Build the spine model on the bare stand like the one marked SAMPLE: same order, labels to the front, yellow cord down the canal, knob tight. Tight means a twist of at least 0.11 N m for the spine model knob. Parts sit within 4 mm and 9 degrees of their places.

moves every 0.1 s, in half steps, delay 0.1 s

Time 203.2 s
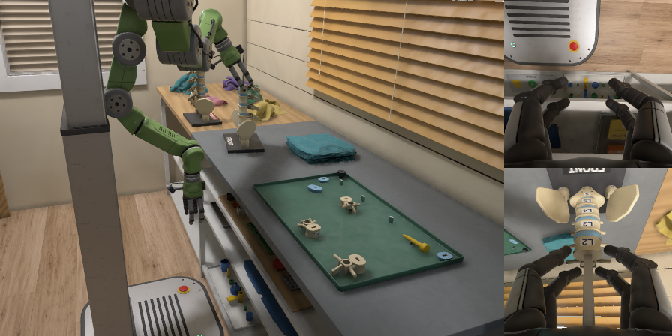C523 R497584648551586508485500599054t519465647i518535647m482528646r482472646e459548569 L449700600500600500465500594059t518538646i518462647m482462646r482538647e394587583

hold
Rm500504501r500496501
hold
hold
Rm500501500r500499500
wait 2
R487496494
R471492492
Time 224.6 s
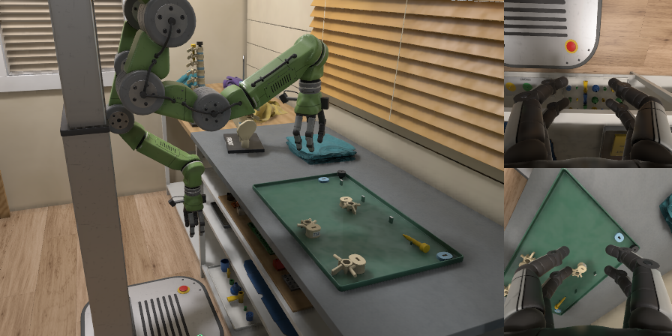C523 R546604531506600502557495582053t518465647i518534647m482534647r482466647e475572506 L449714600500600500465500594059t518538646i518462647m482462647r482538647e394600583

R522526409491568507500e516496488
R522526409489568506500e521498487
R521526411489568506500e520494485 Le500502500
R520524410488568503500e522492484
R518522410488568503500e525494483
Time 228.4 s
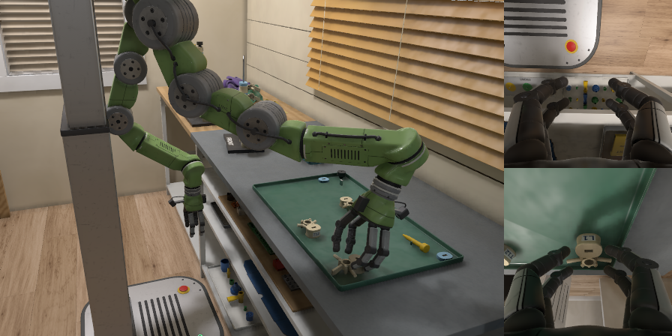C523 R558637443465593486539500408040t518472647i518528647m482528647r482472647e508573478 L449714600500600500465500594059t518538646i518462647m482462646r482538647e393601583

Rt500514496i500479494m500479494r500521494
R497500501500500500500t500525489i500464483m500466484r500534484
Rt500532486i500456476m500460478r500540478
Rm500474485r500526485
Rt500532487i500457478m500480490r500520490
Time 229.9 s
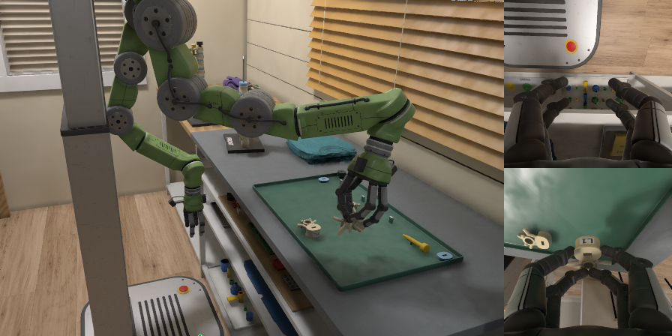C523 R562618467475594476568500427035t518475647i518526647m482508642r482492642e502568492 L449714600500600500465500594059t518538646i518462647m482462647r482538647e393601583

R509448628502444501500t500508498i500489497m500507502r500493502
R505448629502446501500t500507498i500490498m500507502r500493502e480456555 Le500498500
R503446628504446500500e479452552
R499446628504446500500t501508497i500488497m500501500r500499500e481458548 Le506496501
R497446627502444501500t501511496i500483495m500495498r500505498
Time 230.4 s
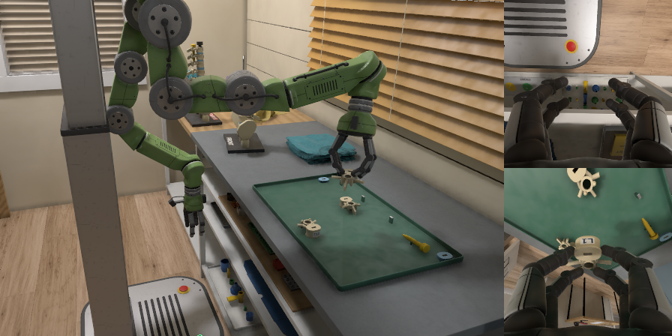C523 R564604500490595469595500469036t518474647i518526647m482516644r482485644e496558506 L449714600500600500465500594059t518538646i518462647m482462647r482538647e394600583

R491446625502446501500t500515495i500478492m500490496r500510496
R489444626502448501500t500517495i500474491m500487495r500513495
R485446624502448501500t500517494i500473490
R483446624502448501500t500516495i500476492m500496499r500504499
R477446623503450499500t500514495i500479493m500500501r500500501
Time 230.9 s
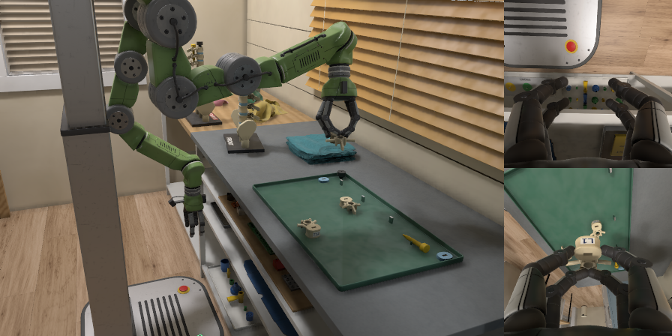C523 R562590534506595468598500518034t519475646i518525647m482506641r482494641e492550519 L449714600500600500465500594059t518538646i518462647m482462646r482538647e394600583

R473446621503450499500t500512496i500482494m500502501r500498501
R470446620502452501500t500510497i500484495m500504501r500496501
R466446618500454500500t500509498i500486497m500505502r500495502
R461448618501454498500i500487497m500505502r500495502
R456450616501454498500t500511497i500484495m500501500r500499500
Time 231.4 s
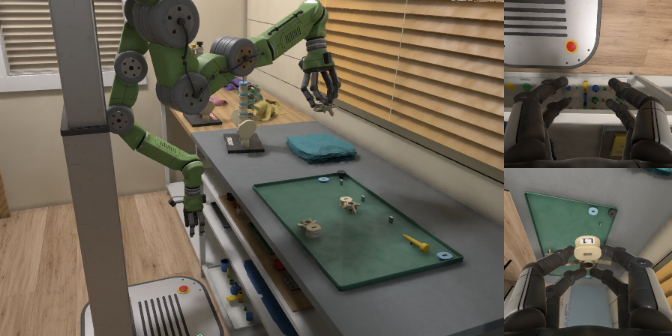C523 R554576566519594473581500558035t519474647i518526647m482511643r482489643e489541532 L449714600500600500465500594059t518538646i518462647m482462646r482538647e394600583

R452450614503454499500
R449448613503456499500t500510497i500485495m500500499r500500499
R445450611501458498500
R441452610501458498500t500512497i501483495m500499500r500501500e481476559
R436454607501458498500t500514496i501480494m500496499r500504499e479478558
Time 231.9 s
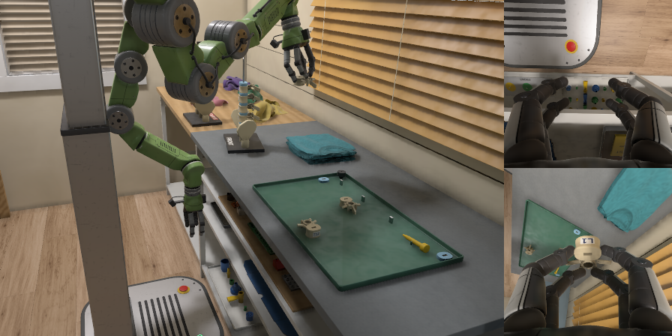C523 R540563597529594483552500586035t519474647i518526647m482512643r482489643e484533547 L449714600500600500465500594059t518538646i518462647m482462647r482538647e394600583

R433454604501460498500t500516495i501478493m500493498r500507498
R427452601501460498500t500515495i501479493m500495498r500505498
R427454597501462498500t499513496i501481494m500499500r500501500
R429458589501464498500t499510497i501485496m500504502r500495502
R433464580503468499500t500509498i501487497m500507503r500493503
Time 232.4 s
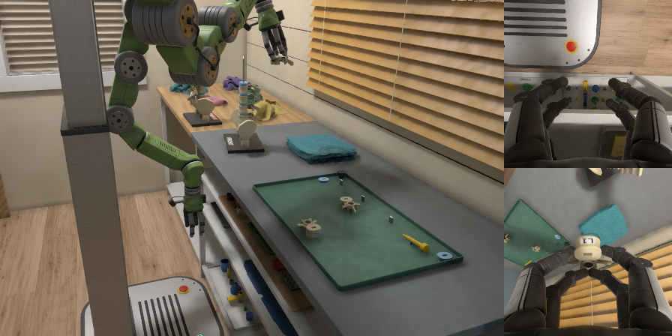C523 R522552624535593493519501598035t518475647i518526647m482508642r482492642e476523562 L449714600500600500465500594059t518538646i518462647m482462646r482538647e394600583

R442470564503474499500t500507498i501489497m500507502r500493502
R449474552503480499500i501489497m500506501r500494501
R456478542503482499500i501490497m500504501
R459480534503484499500t500510497i501486496m500498499r500502499
R461482533501484498500t500514496i501479494m500491497r500509497
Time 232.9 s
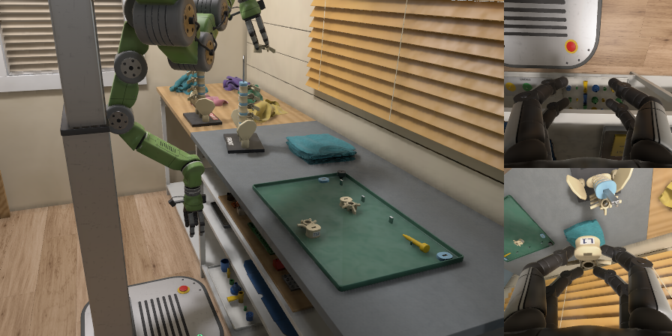C523 R508545639536593500499500600036t518474647i518526647m482515644r482485644e470518570 L449714600500600500465500594059t518538646i518462647m482462646r482538647e394600583

R461482533501486498500t500518494i501474491m500486494r500514495e481476518 Le500502500
R462484532503486499500i501475491m500489496r500511496
R466486529503488499500t500515495i501478493m500497499r500503499
R473492523500490500500t500512496i501482494m500503501r500497501
R481498514500492500500t500510497i501486496m500506502r500494502
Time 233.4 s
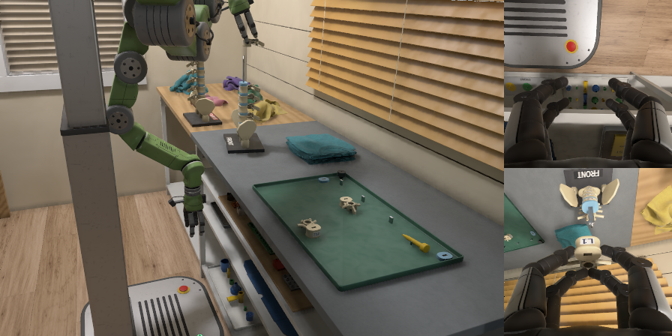C523 R499542648537593504488501599035t518475647i518525647m482507641r482493641e465513574 L449714600500600500465500594059t518538646i518462647m482462647r482538647e394600583

R489506506t500508498i501488497m500508503r500493503
R496510500i501489497r500494503
R499508497t500510497i501486496m500502501r500498501
R499504497t500511497i501484495m500497499r500503499
R497502497t500512496i501483495r500504498
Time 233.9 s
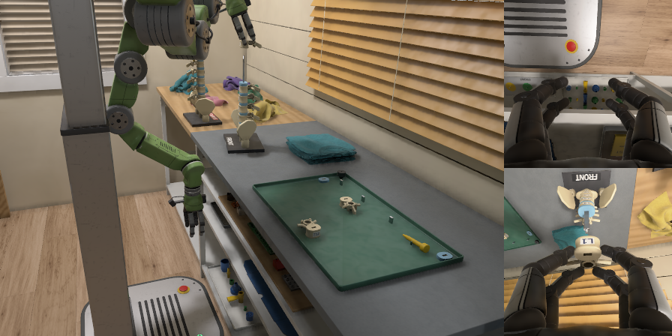C523 R498544649537593505486500599035t518474647i518526647m482513644r482487644e465515575 L449714600500600500465500594059t518538646i518462647m482462647r482538647e394600583

Ri501483495
Ri501484495r500501499
Rt500510497i501485495r500499500
hold
Ri501485496m500501500
Rt500511497i501483495m500499500r500501500
Rt500512497i501482495r500502500
Rt500513496i501481494m500497499r500503499
Rt500512496i501482494m500498499r500501499
Rt500511497i501484495m500501500r500499500
R500498496t500510497i501485496m500503501r500497501
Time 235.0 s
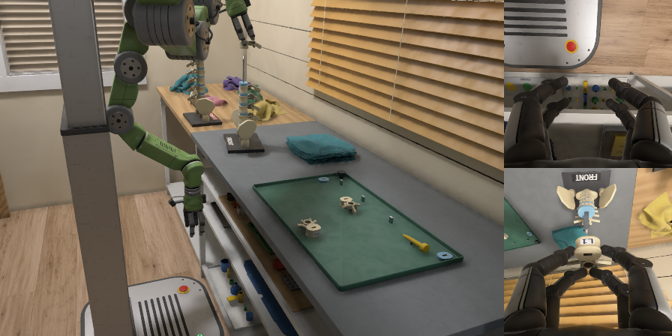C523 R498544649537593505486500599035t518475647i518526647m482509642r482491642e465515575 L449714600500600500465500594059t518538646i518462647m482462646r482538647e394600583

R500504496501500498500i501486496
R498514495501500494500i501486496
R496524494501500494500t500511497i501484496m500499500
R496530494501502494500t500512496i501483495m500498499r500502499
R498528495i501482495
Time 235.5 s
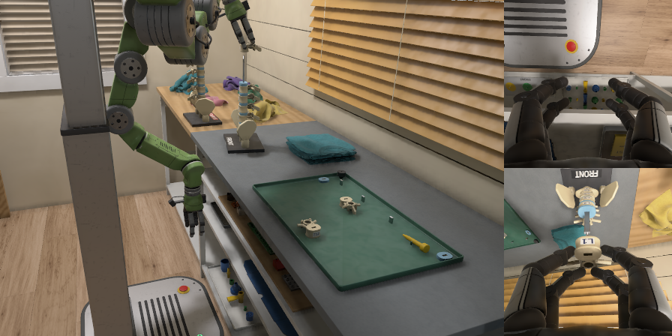C523 R498549649540591505486500599035t518475647i518526647m482511643r482489643e463521574 L449714600500600500465500594059t518538646i518462647m482462646r482538647e394600583

R498516495i501483495
R500508496t500511497i501483495r500501500
hold
hold
hold
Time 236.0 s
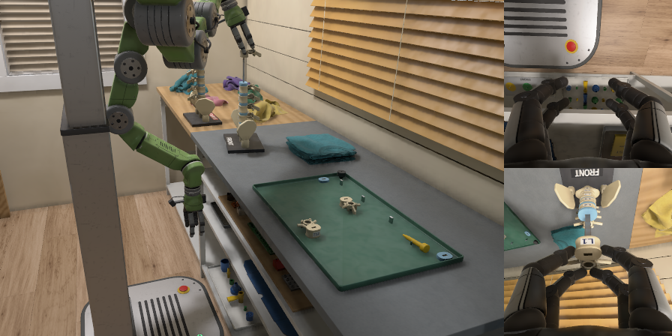C523 R498552648541591505487500599035t518475647i518526647m482510642r482491642e463523574 L449714600500600500465500594059t518538646i518462647m482462647r482538647e394600583

Ri501484496m500501501r500499501
Rt500510497i501484496r500498501
Ri501485496m500502501
Ri501485496
Rt500509497i501486496m500502500r500498500
Ri501486496
Ri501485496r500499500
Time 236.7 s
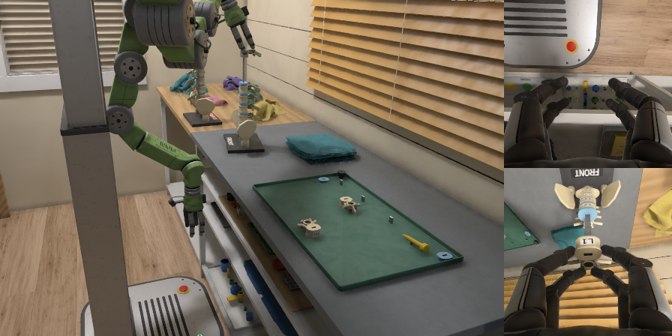C523 R498552648541591505487500599035t518475647i518526647m482512643r482488643e463523574 L449714600500600500465500594059t518538646i518462647m482462647r482538647e394600583

R499498493t500512496i501481494m500496499r500504499
Rt500516495i501476492m500491497r500509497
Rt500517494i501475491m500490496r500510496
Rt500516495i501477492m500495498r500505498
Rt500513496i501480493m500501500r500499500
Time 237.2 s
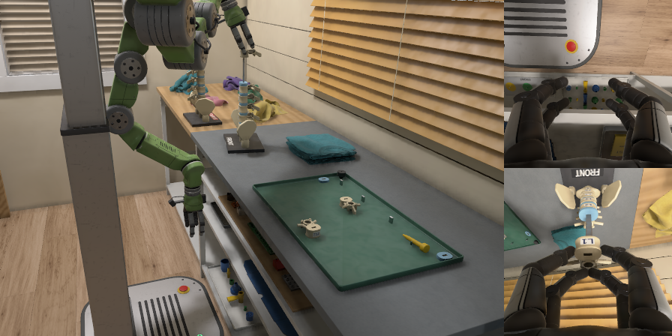C523 R498552648541591505487500599035t518475646i518525647m482507641r482493641e463524574 L449714600500600500465500594059t518538646i518462647m482462646r482538647e394600583

Rt500510497i501484495m500505502r500495502
R500502496i501486496m500506502r500494502
R500510496i501486496
R500528496t500511497i501484495m500501500r500499500
R499546497t500513496i501480493m500495498r500504498
R499568497t500517495i501477493m500492497r500508497
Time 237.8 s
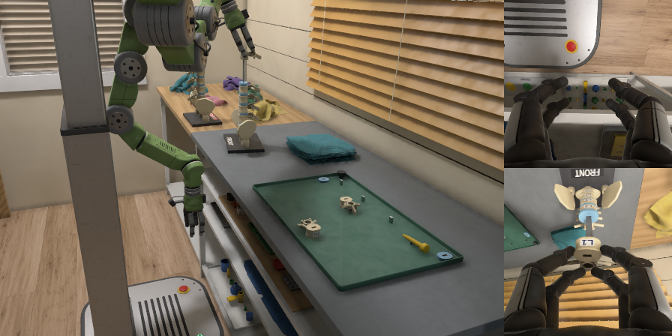C523 R498557648541591505487500599035t518476646i518527647m482511643r482489642e463528573 L449714600500600500465500594059t518538646i518462647m482462647r482538647e394600583

R500582496i501474491m500492497r500508497
R501576494t500514496i501476493m500496499r500504499
R501562494t500511497i501479494m500501501r500499501
R500540496t500509498i501483496m500504502r500496502
R500524496t500507498i501486496m500507502r500493502
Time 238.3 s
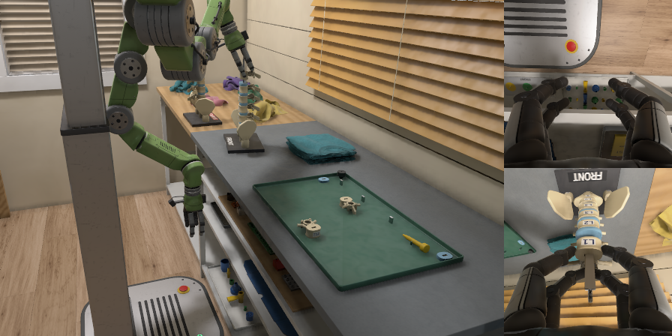C523 R498575648541591505487500599035t518476647i518527647m482509642r482491642e463541572 L449714600500600500465500594059t518538646i518462647m482462647r482538647e394600583

Rt500505498i501488497m500508502r500492502
Rt500504499i501490498m500508503r500492503
Rt500505498i501489497m500504501r500496501
Rt500510497i501482495m500496499r500504499
R502500496t500512496i501478493m500491496r500509496
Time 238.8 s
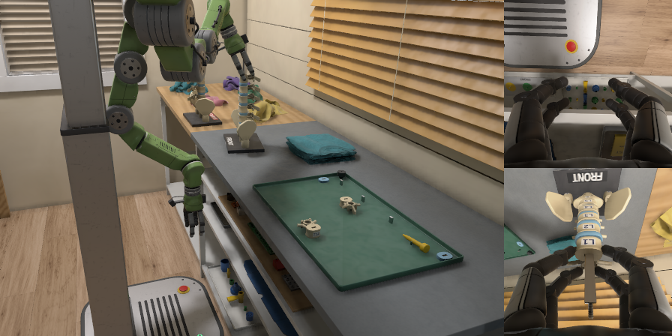C523 R498575648541591505487500599036t518476646i518527647m482516644r482484644e463542572 L449714600500600500465500594059t518538646i518462647m482462647r482538647e394600583

Rt500505500i501485497m500499500r500501500
Rt500487505i501506504m500518506r500478508
Rt500465505i500531504m500540507r500453509
Rt500458501i500541500m500548503r500449503
Rt500466496i500536496m500540498r500463497
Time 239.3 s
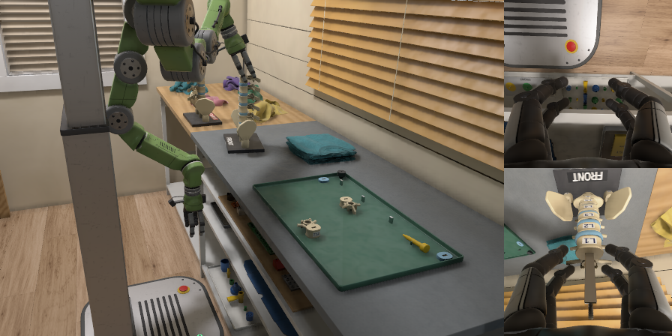C523 R498575648541591505487500599089t518445652i518551652m482547652r482451652e463542572 L449714600500600500465500594059t518538646i518462647m482462647r482538647e394600583

Rt500481495i500523495m500527495r500475495
Rt500491497i500512497
hold
Rt500497499
hold
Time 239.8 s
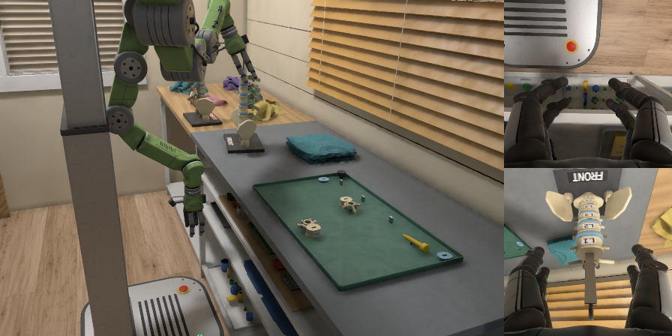C523 R498575648541591505487500599126t518425647i518574647m482573647r482426647e463542572 L449714600500600500465500594059t518538646i518462647m482462646r482538647e394600583

R493498495t500509500i500495500m500496500r500504500
R483496495t500514500i500490500m500490500r500510500e491494496
R464494493i500489500m500489500r500511500 Le500500500
R440490491t500509499i500489499m500490499r500510499
R419490486t500506500i500489499m500490499r500510499
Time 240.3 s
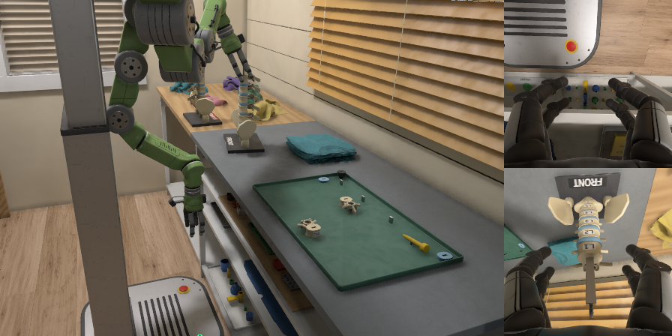C523 R491575647541591505487500599107t518439646i518562647m482562647r482438647e459542571 L449714600500600500465500594059t518538646i518462647m482462646r482538647e394600583

R402482484t500505500i500489499m500489499r500510499
R404490475t500497500i500495500m500495500r500504500
R426498465500504500500t500498500i500494500m500494500r500505500
R460514447499508502500t500501500i500494500m500494500r500505500
R499530428497512501500t500505500i500494500e501524444 Le498500499
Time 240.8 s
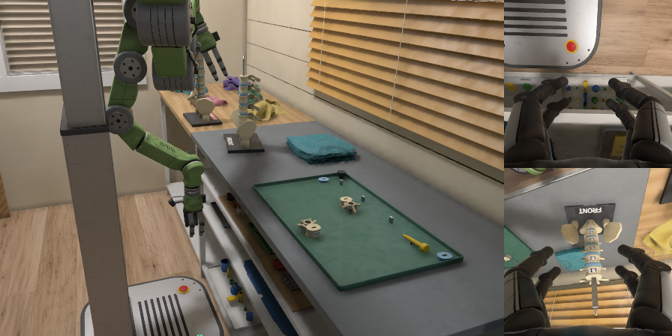C523 R471575637541591505490499599091t518442647i518549646m482549646r482449647e450545564 L449714600500600500465500594059t518538646i518462647m482462646r482538647e394600583

R532546411497514501500t500507500i500494500m500495500r500505500e515532430
R554554401497518501500t500506500i500494498m500494499r500505500e523544423
R564558397497522501500t500505500i500494497m500494498r500505500e527550422
R568562399497524501500t500505500i500494493m500494495r500505498e527550422
R569564401497526501500t500505500i500495493m500495493r500505496e527546424
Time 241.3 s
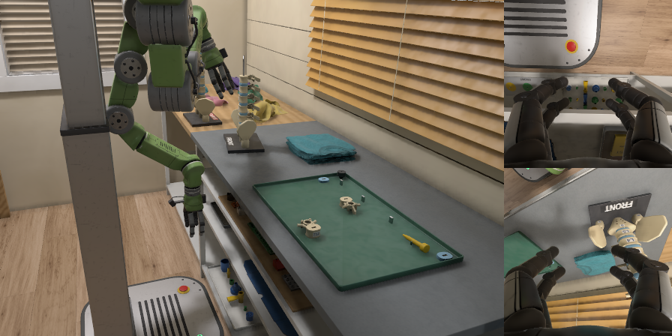C523 R484588615540592499505499600074t518450647i518540643m482541644r482455646e455557543 L449714600500600500465500594059t518538646i518462647m482462647r482538647e394600583

R573566403497528501500t500505500i500496493m500496493r500506493
R578566407497532501500t500504499i500496493m500496493r500505493
R585566415498536499500t500505497i500495493m500496493r500504493
R593566427497540501500t500505494i500495494m500495493r500504493
R603562438499544502500t500505494i500495497m500495496r500505494
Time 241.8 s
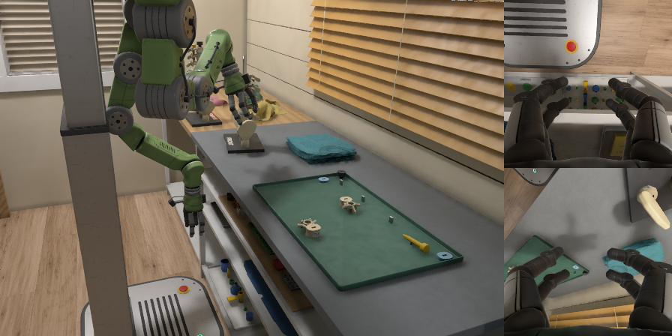C523 R508607590536592485538501593056t518459642i518532631m482533632r482465635e462570529 L449714600500600500465500594059t518538646i518462647m482462647r482538647e394601583

R610556448500546500500t500506493i500496499m500495498r500505495
R616550455502546501500t500506493i500495500m500496500r500505497
R621546459502546501500t500505493i500495500m500495499r500504498
R621542457502544501500t500504494i500495500m500495500r500504499
R617538451503544499500t500504496i500495500m500495500r500505500e566498514
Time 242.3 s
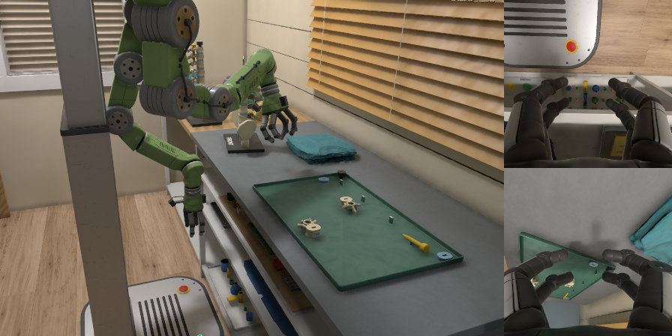C523 R538620578525593472572502569042t518468632i518525631m482526631r482472631e477575533 L449714600500600500465500594059t518538646i518462647m482462646r482538647e394601583

R608534442504542500500t500504498i500495500m500495500r500505500
R591532437504538500500t500504499i500495500m500495500r500505500
R571530437503532497500t500503500i500495500m500495500r500505500
R554528441503526497500t500506500i500495500m500495500r500505500
R537526444503522499500t500506500i500495500m500495500r500505500
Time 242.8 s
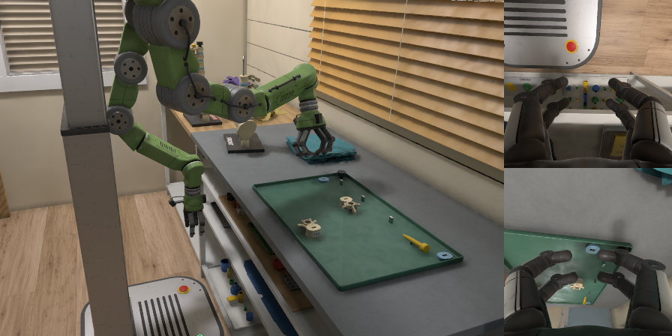C523 R557628564516594468589501546030t518473631i518519631m482520631r482478631e491575532 L449714600500600500465500594059t518538646i518462647m482462647r482538647e393601583

R525524452503518499500t500506500i500495500m500495500r500505500
R516524463501514498500t500505500i500495500m500495500r500505500
R510520476501508498500t500505500i500495500m500495500r500505500
R504516486500504500500t500505500i500495500m500495500r500505500
R501510494t500505500i500495500m500495500r500505500
